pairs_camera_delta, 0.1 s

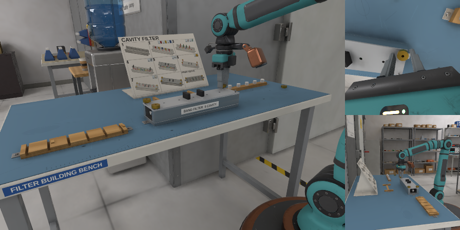R 206 -127 927, 4 93 36, 62 -30 73, 36. Camera 295, -4 -93 -36

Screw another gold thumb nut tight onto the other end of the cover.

position x=+0 y=+0 z=+0 rotation rx=-0.5 ry=-11.2 rz=-4.3
